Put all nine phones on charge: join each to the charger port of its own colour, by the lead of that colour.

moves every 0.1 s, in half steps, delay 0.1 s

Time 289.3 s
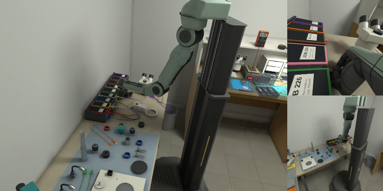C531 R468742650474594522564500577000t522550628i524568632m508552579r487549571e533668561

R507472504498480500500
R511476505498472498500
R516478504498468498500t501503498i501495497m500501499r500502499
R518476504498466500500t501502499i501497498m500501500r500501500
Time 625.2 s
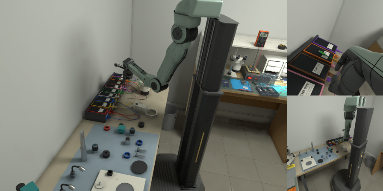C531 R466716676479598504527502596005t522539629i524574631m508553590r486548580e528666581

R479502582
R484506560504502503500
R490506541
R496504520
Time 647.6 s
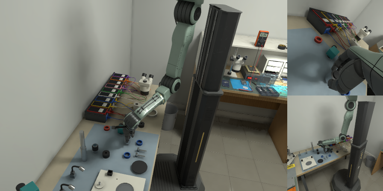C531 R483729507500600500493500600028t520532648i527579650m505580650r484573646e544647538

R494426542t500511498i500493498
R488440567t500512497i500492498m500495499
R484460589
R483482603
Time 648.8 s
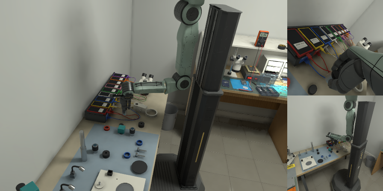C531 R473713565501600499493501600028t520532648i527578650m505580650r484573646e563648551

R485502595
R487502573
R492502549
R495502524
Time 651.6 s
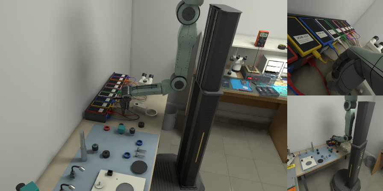C531 R471734586500600500493500600047t519523648i527590650m505590650r484588646e558648549

Ri500501500m500501500
hold
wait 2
R500482502t500501500
R500460502
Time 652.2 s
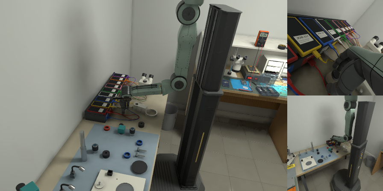C531 R471733586500600500493500600051t519521648i527591650m505591650r484591646e558648549

R500446500
R500438502
R500436518500502498500
R504442540500504498500
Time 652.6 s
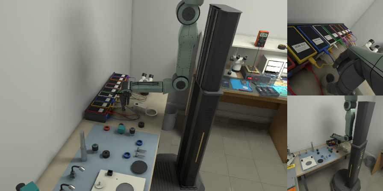C531 R470723586500600500493500600050t519522648i527591650m505591650r484591646e561648549

R507454565500508500500
R511466586500510500500
R512470594500510500500
R509470596502510500500
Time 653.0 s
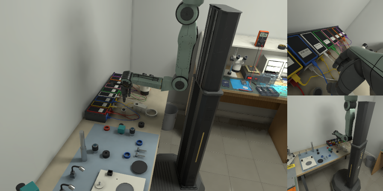C531 R473711602500600499499501600050t519522648i527591650m505591650r484591646e559648548

R509470596502510498500
R511472596502510498500
R511472596502510500500
R511470596502510500500
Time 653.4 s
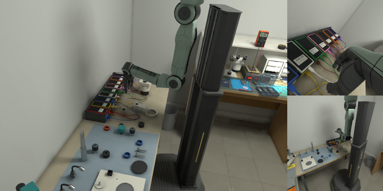C531 R475705623500600499506501600050t519522648i527591650m505591650r484591646e551648552

R509470596502510498500
R509470596502510498500
R509472596502510500500
R509476596502510500500
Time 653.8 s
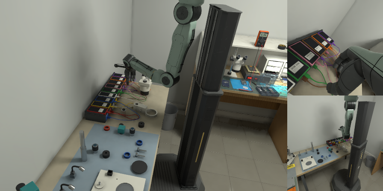C531 R477698644500600499514501599050t519522648i527591650m505591650r484591646e542647561

R510486592502508498500
R512496584502504498500
R508502563502502500500
R504506542
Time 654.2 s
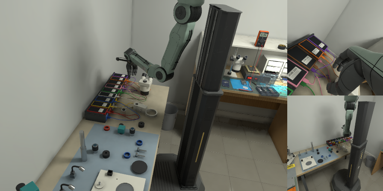C531 R480696664501600499518501598050t519522648i527591650m505591650r484591646e536644571

R502504519
hold
hold
hold
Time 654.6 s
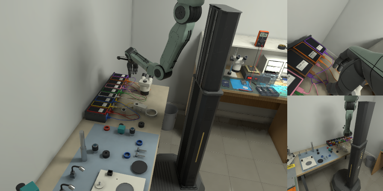C531 R480696668500600499519500598050t519522648i527591650m505591650r484591646e535644572

R513488497t500498500i500502500m500502500r500502500
R527474495t500494500i500505500m500505500r500506500
R543458490t500491500i500508500m500509500r500509500
R558446487t500489500i500510500m500510500r500510500
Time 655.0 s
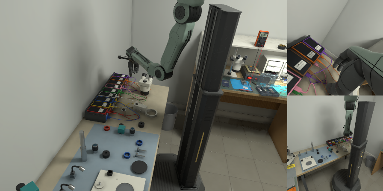C531 R484693667500600500519500598057t519518648i527594650m505594650r484595646e538645570

R564436486t500489500i500511500m500511500r500511500
R568434487t500491500i500509500m500508500r500508500
R570436486m500505500
R572442486500502498500
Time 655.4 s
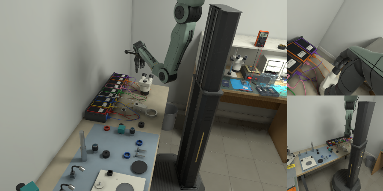C531 R498678664500600500519500598082t519506648i527607650m505606650r484607646e545647565

R575460484
R574478486
R559494490
R538504491
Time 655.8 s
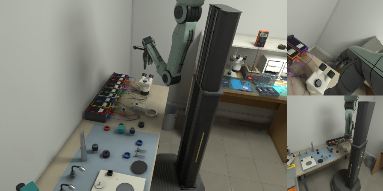C531 R514671661500600501519499598084t519504648i527608650m505608650r484608646e550648559

R517504497
R504502499
R500500500
hold
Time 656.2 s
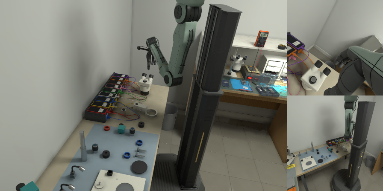C531 R518671660500600500519500598084t519504648i527608650m505608650r484608646e551648558

hold
hold
hold
hold
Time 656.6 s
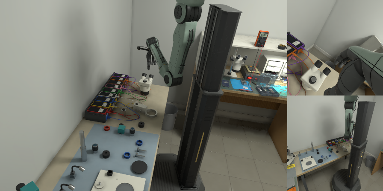C531 R518671660501600500519500598084t519504648i527608650m505608650r484608646e551648558

hold
hold
hold
hold
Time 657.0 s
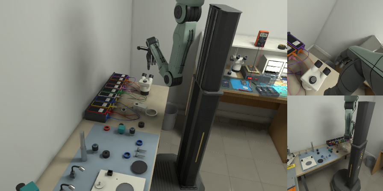C531 R518671660501600500519500598084t519504648i527608650m505608650r484608646e551648558

hold
hold
hold
hold
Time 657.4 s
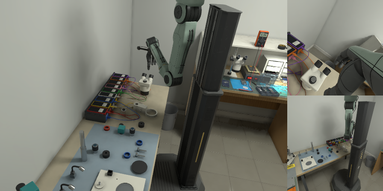C531 R518671660501600500520500598084t519504648i527608650m505608650r484608646e551648558

done
